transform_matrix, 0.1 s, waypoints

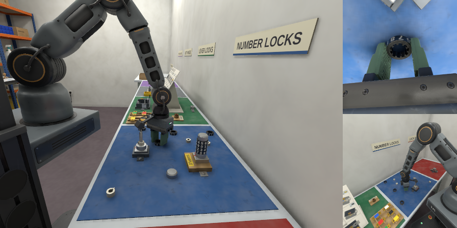R 209 -347 17, 0 1 -100, 35 94 1, 34. Base. Camera -374 -503 338, 93 18 -32, 20 -98 5
matrix: -0.936 0.352 -0.002 0.209 0.352 0.936 0.008 -0.347 0.005 0.007 -1.000 0.017; gripper: 0.034
base: 0.000 0.000 0.000

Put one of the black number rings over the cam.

matrix: -0.936 0.352 -0.002 0.209 0.352 0.936 0.008 -0.347 0.005 0.007 -1.000 0.047; gripper: 0.000
